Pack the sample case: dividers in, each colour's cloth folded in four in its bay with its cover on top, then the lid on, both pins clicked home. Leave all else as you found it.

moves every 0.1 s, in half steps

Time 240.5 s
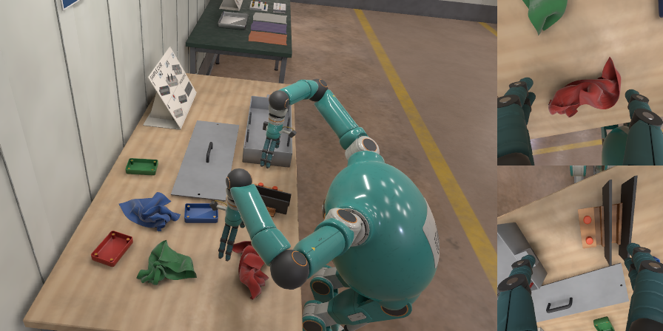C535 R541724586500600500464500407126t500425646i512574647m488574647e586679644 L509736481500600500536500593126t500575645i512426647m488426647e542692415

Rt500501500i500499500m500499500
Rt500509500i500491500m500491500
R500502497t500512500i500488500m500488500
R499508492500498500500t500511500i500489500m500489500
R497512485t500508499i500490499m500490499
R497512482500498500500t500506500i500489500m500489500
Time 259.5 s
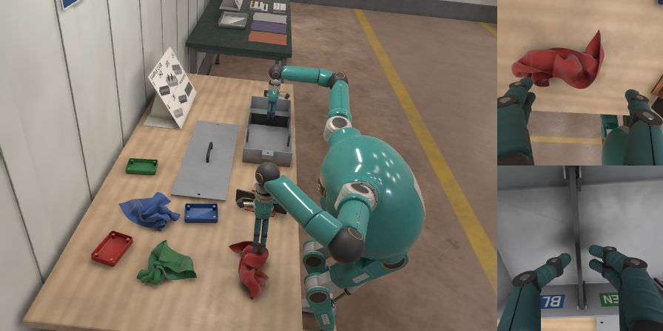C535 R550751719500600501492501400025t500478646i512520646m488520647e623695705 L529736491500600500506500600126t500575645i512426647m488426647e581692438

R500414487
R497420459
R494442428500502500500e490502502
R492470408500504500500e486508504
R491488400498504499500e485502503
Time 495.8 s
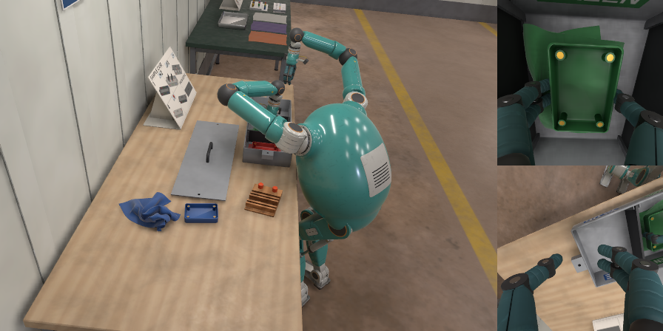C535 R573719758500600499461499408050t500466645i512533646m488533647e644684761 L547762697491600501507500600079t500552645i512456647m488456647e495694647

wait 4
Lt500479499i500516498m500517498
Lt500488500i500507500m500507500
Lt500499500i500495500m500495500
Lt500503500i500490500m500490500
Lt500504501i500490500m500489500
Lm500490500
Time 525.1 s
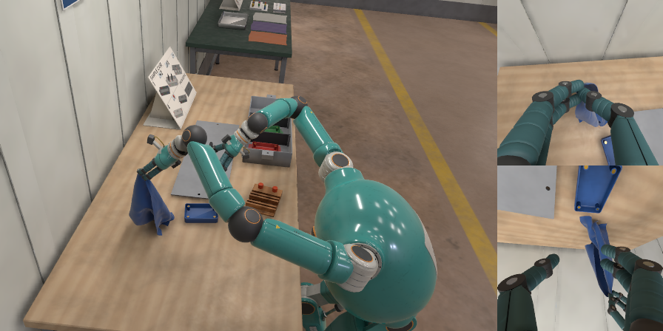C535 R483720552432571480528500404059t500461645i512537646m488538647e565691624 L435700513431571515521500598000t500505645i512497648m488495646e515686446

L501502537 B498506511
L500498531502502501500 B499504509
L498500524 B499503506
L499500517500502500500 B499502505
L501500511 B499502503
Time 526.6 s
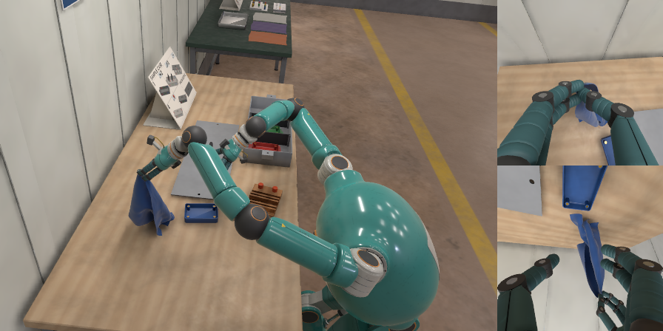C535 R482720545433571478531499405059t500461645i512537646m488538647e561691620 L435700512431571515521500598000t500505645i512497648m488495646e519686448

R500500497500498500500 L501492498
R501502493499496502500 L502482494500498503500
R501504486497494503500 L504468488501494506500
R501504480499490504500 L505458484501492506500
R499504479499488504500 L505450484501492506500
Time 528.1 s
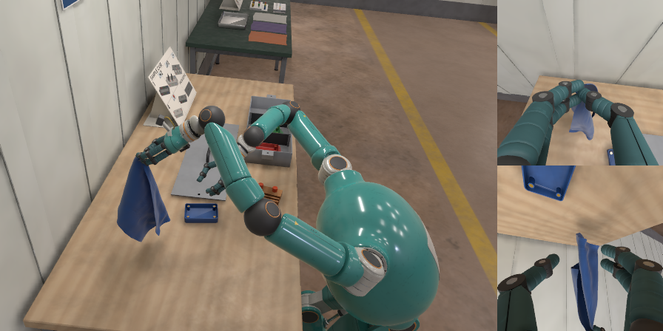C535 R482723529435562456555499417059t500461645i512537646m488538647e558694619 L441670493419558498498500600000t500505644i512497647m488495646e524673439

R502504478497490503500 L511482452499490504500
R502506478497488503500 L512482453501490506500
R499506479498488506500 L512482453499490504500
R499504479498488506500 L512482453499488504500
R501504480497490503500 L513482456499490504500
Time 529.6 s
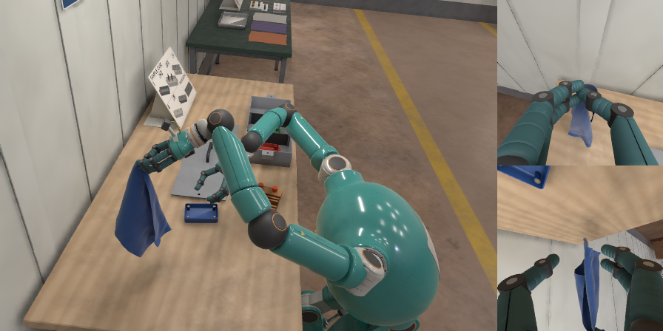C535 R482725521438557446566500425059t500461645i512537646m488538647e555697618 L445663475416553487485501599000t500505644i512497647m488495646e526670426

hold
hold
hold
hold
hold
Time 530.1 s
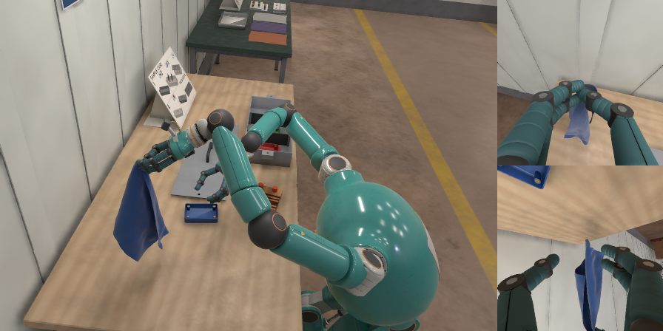C535 R482725521438557446566500425059t500461645i512537646m488538647e555697618 L445663475416553487485501599000t500505644i512497647m488495646e526670426

hold
hold
hold
hold
L500500500504498501500
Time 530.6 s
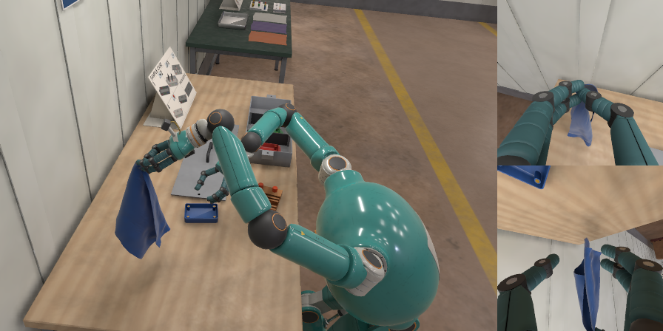C535 R482725521438557446566500425059t500461645i512537646m488538647e555697618 L445663476416553487485500599000t500505644i512497647m488495646e526670426

L502500501510496500500
L500500503516492500500
L500500503521488499500
L502500504526486500500
L503500505526486500500
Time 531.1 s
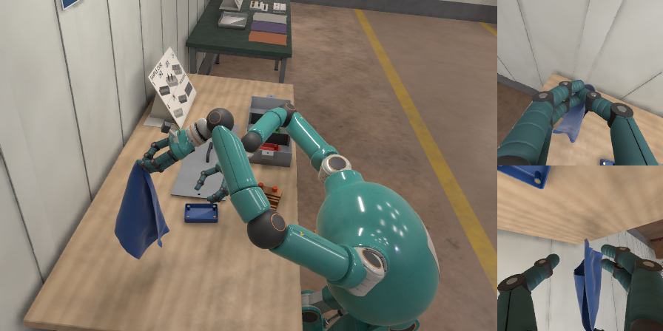C535 R482725521438557446566500425059t500461645i512537646m488538647e555697618 L445663476417555489476482595000t500504644i512497647m488496646e526670426

L503500505524486502500
L501500506524486502500
L501500506526488500500
L502500504526488500500
L502500501526486500500
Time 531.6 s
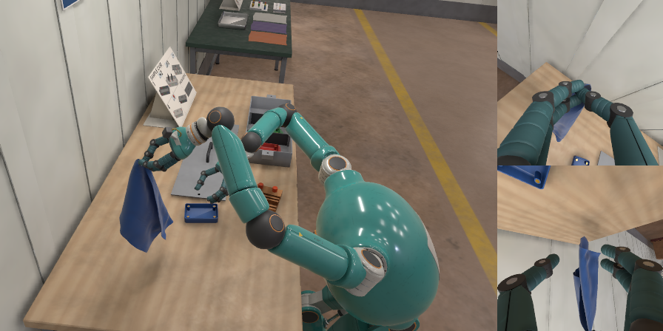C535 R482725521438557446566500425059t500461645i512537646m488538647e555697618 L446664478418557492465460584000t500504644i512497648m488496646e525671427

L502498504526486500500
L502498504526486500500
L502500504526486500500
L502500504526488500500
L502500504524488502500
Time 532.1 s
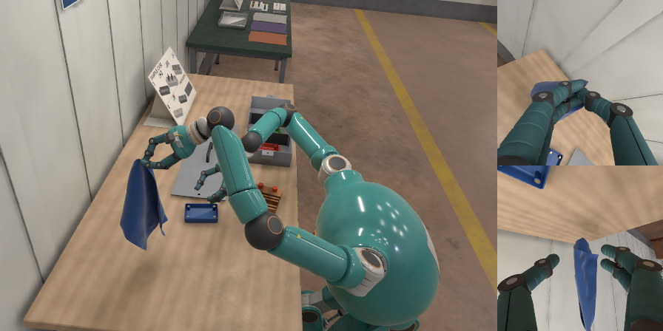C535 R482725521438557446566500425059t500461645i512537646m488538647e555697618 L446663479418558496455441567000t500503644i512497648m488497646e525672427

L502500504524486502500
L502500504526486500500
L503498505526488500500
L502498504526488500500
L502500504526486500500
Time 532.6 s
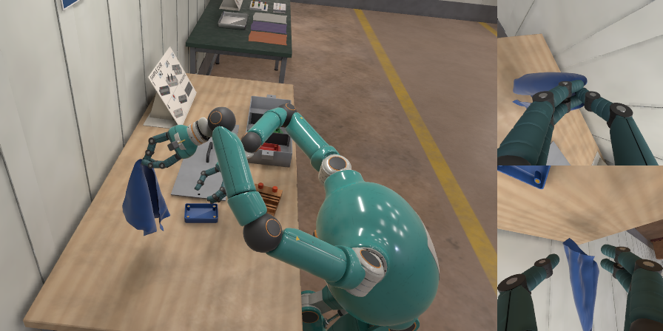C535 R482725521438557446566500425059t500461645i512537646m488538647e555697618 L447663480418558500448427545000t500503644i512497648m488497646e524674427

L502500504524486499500
L502500504524486499500
L502500504526486500500
L503500505526488500500
L502500504524488502500
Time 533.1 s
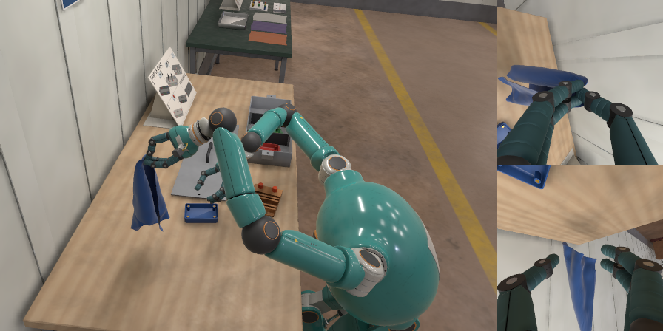C535 R482725521438557446566500425059t500461645i512537646m488538647e555697618 L447663482418557503444419519000t500503644i512497648m488498646e523675426

L502500504524486502500
L502500504526486500500
L502500504518490500500
L500500503510494500500
L500500500506498499500
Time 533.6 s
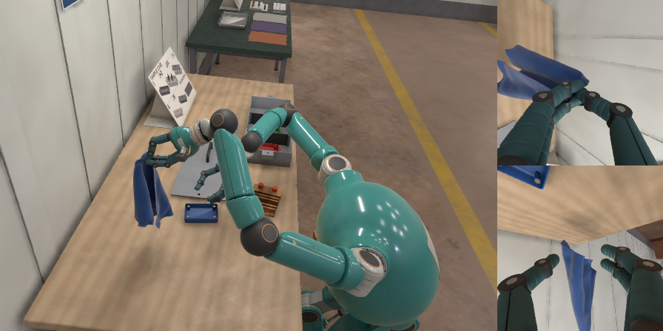C535 R482725521438557446566500425059t500461645i512537646m488538647e555697618 L448663483417556504444417501000t500502644i512497648m488498646e522677426

L500500500503500500500
hold
hold
hold
hold
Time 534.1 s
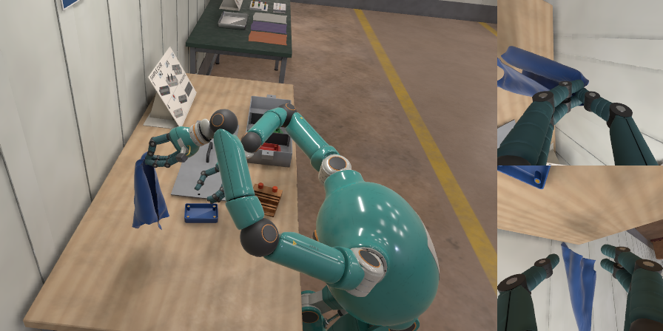C535 R482725521438557446566500425059t500461645i512537646m488538647e555697618 L448663483417556505444417500000t500502644i512497648m488498646e522677426

hold
hold
hold
hold
hold
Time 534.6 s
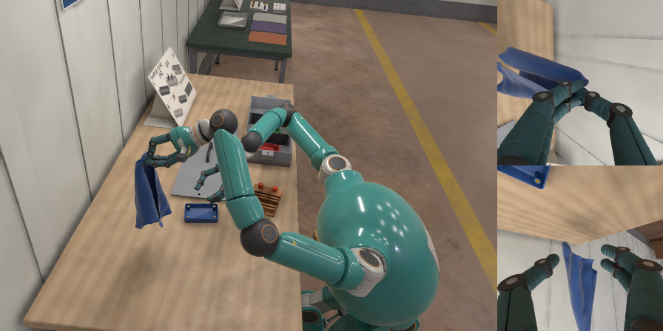C535 R482725521438557446566500425059t500461645i512537646m488538647e555697618 L448663483417556505444417500000t500502644i512497648m488498646e522677426

hold
hold
hold
hold
hold
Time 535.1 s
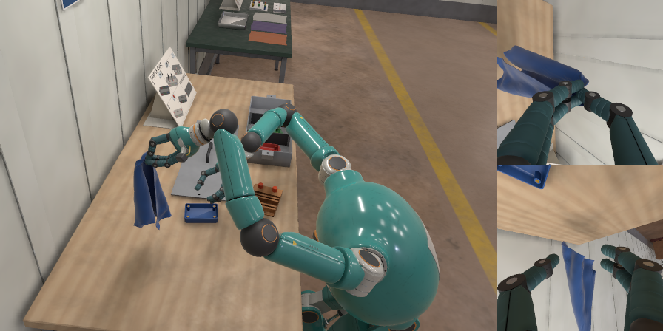C535 R482725521438557446566500425059t500461645i512537646m488538647e555697618 L448663483417556505444417500000t500502644i512497648m488498646e522677426

hold
hold
hold
hold
hold
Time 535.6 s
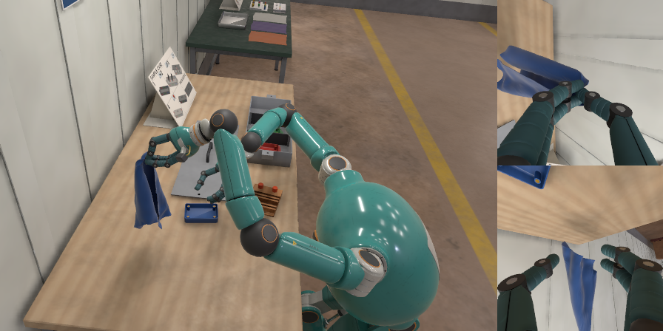C535 R482725521438557446566500425059t500461645i512537646m488538647e555697618 L448663483417556505444417500000t500502644i512497648m488498646e522677426

hold
hold
hold
hold
hold
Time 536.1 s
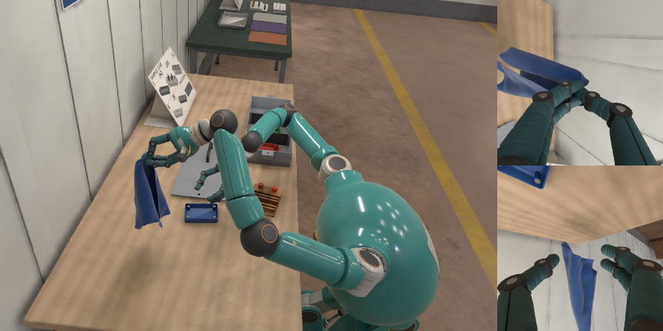C535 R482725521438557446566500425059t500461645i512537646m488538647e555697618 L448663483417556505444417500000t500502644i512497648m488498646e522677426

hold
hold
hold
hold
hold
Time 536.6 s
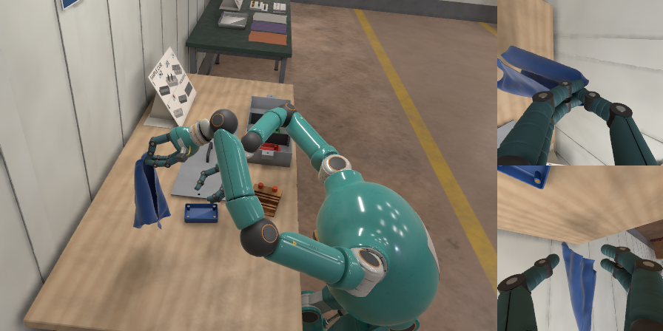C535 R482725521438557446566500425059t500461645i512537646m488538647e555697618 L448663483417556505444417500000t500502644i512497648m488498646e522677426

hold
hold
hold
hold
hold
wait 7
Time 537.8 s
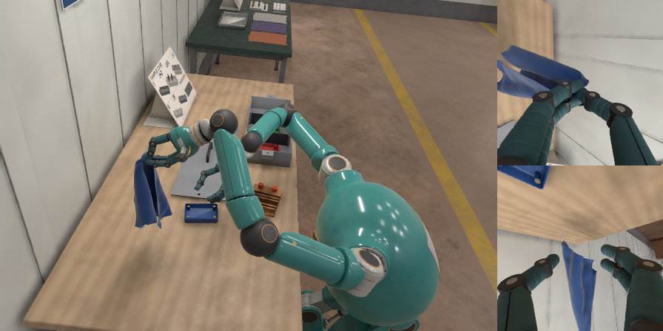C535 R482725521438557446566500425059t500461645i512537646m488538647e555697618 L448663483417556505444417500000t500502644i512497648m488498646e522677426

hold
hold
hold
hold
hold
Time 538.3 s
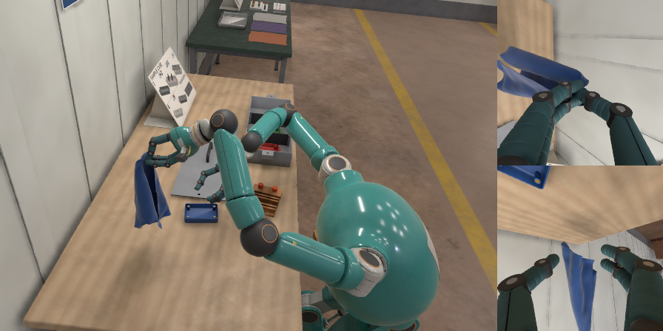C535 R482725521438557446566500425059t500461645i512537646m488538647e555697618 L448663483417556505444417500000t500502644i512497648m488498646e522677426

hold
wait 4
R500500497t500505500i500496500m500495500 L500500500500498500500
R498500493499502502500t500507499i500495499 L501500498500496500500
R499500486499504502500t500503500i500497500m500497500 L501502496500494500500
R498502480500508503500t500507499i500495499m500495499e480498486 L502504494500492500500
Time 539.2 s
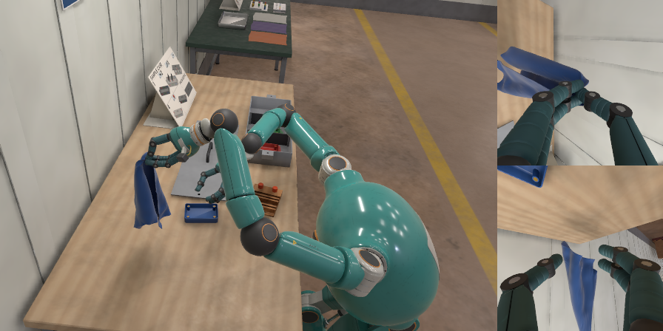C535 R482725520437557447565500424050t500466645i512534646m488534647e553697617 L448664482417556503444417499000t500502644i512497648m488498646e522676426

R497502472499510504500t500500501i500499501m500499500e474496481 L502504491500488500500
R495502465498512506500 L503504490502482501500
R493504461498516506500t500497501 L503506490500480500500
R493502458497516507500 L502508488500480500500
R493502458497516507500 L500506487500480500500
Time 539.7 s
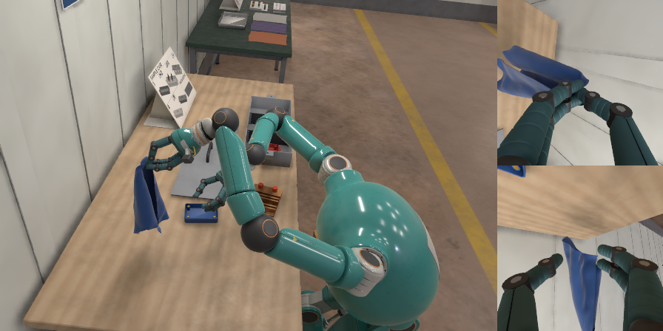C535 R480725510428552454555502416049t500466646i512533647m488533647e543698609 L449665479418556490445417490000t500502644i512497648m488497646e523676428

R494504459497516507500 L503506487500480500500
R493502458497518507500 L503506487500478500500
R494502457497518507500 L503506487500478500500
R494502457498516509500 L503506487500478500500
R494502457498516509500 L503506487500480500500
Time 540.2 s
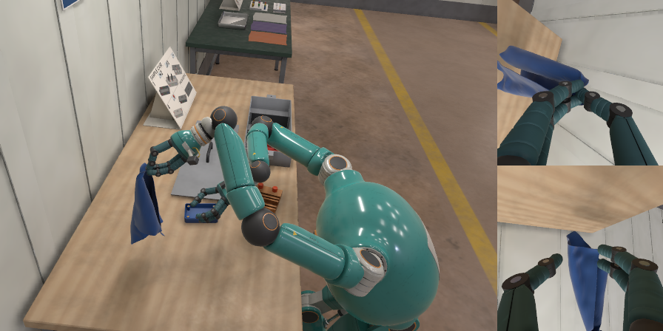C535 R479726498418545465541503409050t500466646i512533647m488533647e530701594 L449667475421556473448417479000t500502644i512497648m488497646e523675433

R493502458498516506500 L503508490500480500500e507486513
R493504458498516506500 L502506488500478500500
R494504457497516507500e470500429 L503504487500478500500
R494502457497518507500 L503508487501480498500
R493502458497518507500 L502508488500480500500e506492518
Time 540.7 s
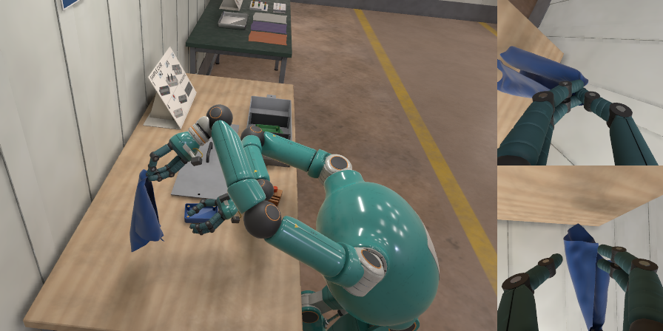C535 R476726487411539477525502403050t500466646i512533647m488533647e521702574 L450668471428556459453417469000t500502643i512497648m488497646e524673437

R493502458497516507500 L503506487500480500500e507488516
R493504458499516507500 L503506487500480500500e506490518
R494504457499516507500 L502506488500480500500
R494504459498514506500 L500506487500480500500
R493502464498514506500 L500506490500482500500
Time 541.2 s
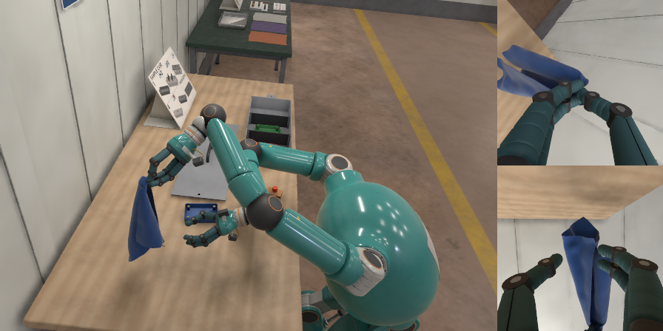C535 R474727476406533491510501401050t500466646i512533647m488533647e517704555 L451670467437556446460417461000t500502643i512497648m488497646e526671443

R496502471498512506500 L501504493500486500500
R498502477497508503500 L501504493500488500500
R497500485499504502500 L501502496500492500500
R498500490499502502500 L500500497500496500500
L501500498
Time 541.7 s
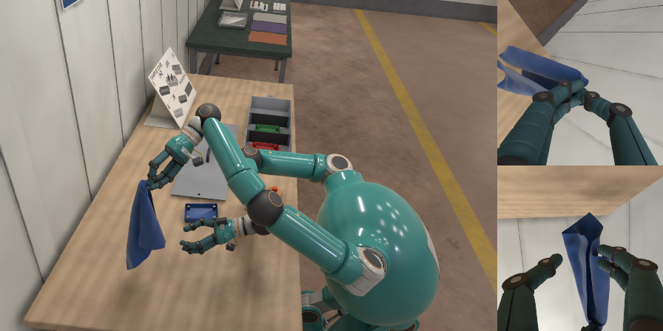C535 R473727470405530497503500400050t500466646i512533647m488533647e517705546 L451671465443556440464417457000t500502643i512497648m488497646e526671446

hold
R501500498
hold
hold
hold
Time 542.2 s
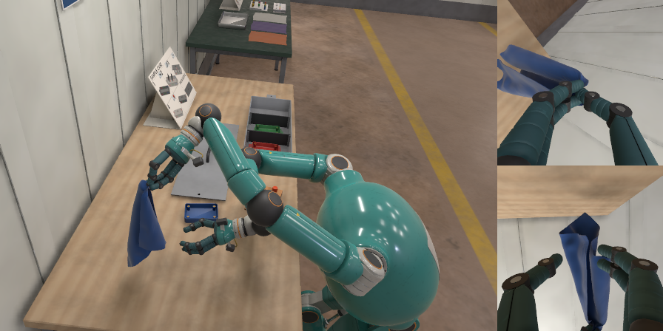C535 R473727470405530497503500400050t500466646i512533647m488533647e517705545 L452671465443556440464417457000t500502643i512497648m488497646e526671446

hold
hold
hold
hold
hold
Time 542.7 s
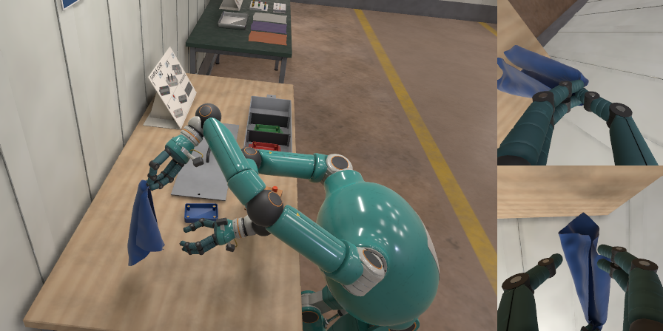C535 R473727470405529497503500400050t500466646i512533647m488533647e517705545 L452671465443556440464417457000t500502643i512497648m488497646e526671446

hold
hold
hold
hold
hold
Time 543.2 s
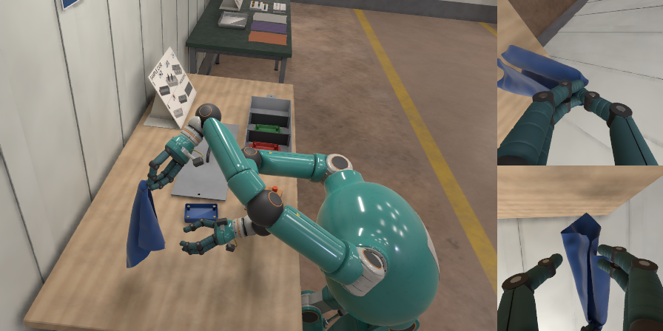C535 R473727470405529497503500400050t500466646i512533647m488533647e517705545 L452671465443556440464417457000t500502643i512497648m488497646e526671446

hold
hold
hold
hold
hold
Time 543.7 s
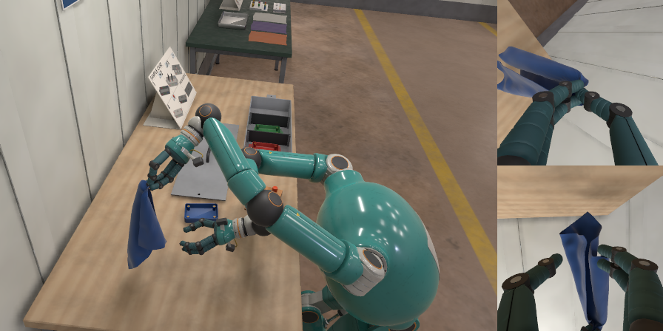C535 R473727470405530497503500400050t500466646i512533647m488533647e517705545 L452671465443556440464417457000t500502643i512497648m488497646e526671446

hold
hold
hold
hold
hold
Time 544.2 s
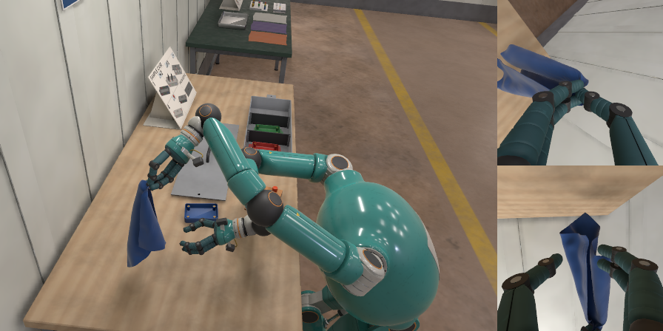C535 R473727470405530497503500400050t500466646i512533647m488533647e517705545 L452671465443556440464417457000t500502643i512497648m488497646e526671446

hold
hold
hold
hold
hold
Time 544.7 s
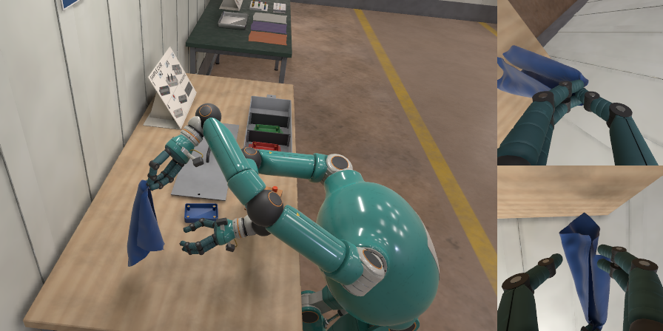C535 R473727470405530497503500400050t500466646i512533647m488533647e517705545 L452671465443556440464417457000t500502643i512497648m488497646e526671446

hold
hold
hold
hold
hold
hold
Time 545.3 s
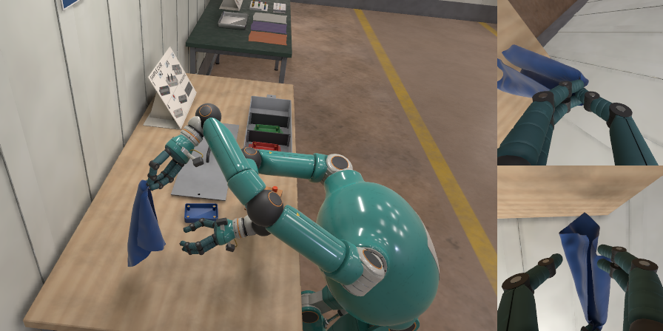C535 R473727470405530497503500400050t500466646i512533647m488533647e517705545 L452671465443556440464417457000t500502643i512497648m488497646e526671446

hold
hold
hold
hold
hold
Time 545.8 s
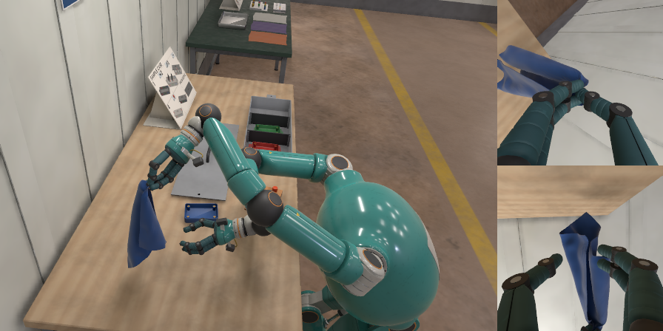C535 R473727470405530497503500400050t500466646i512533647m488533647e517705545 L452671465443556440464417457000t500502643i512497648m488497646e526671446

hold
hold
R496502499500504503500t500505500i500495500m500495500
R489504494500506503500
R480506489501508506500t500502500i500499500m500499500
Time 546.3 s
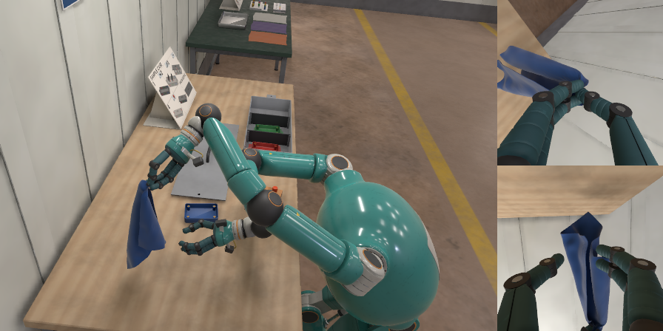C535 R472728469404528499501500400043t500469646i512530647m488530647e517706544 L452671465443556440464417457000t500502643i512497648m488497646e526671446

R473510486499510507500t500507498i500495499m500495499
R468512489501510506500t500501500i500499500m500499500
R464510494500506503500t500505499i500495499m500496499
R464508499t500499500i500499500m500500501
R466510501t500499500
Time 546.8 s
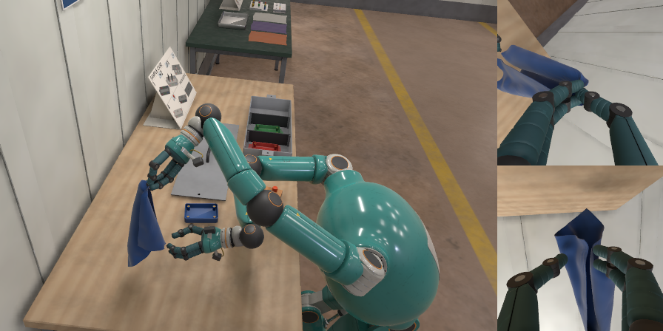C535 R463730467403524506494500400035t500474645i512526646m488526646e518708538 L452671465443556440464417457000t500502643i512497648m488497646e526671446

R473508501i500501500m500501500
R484504500
R494500501
R499500502 L500500500
hold
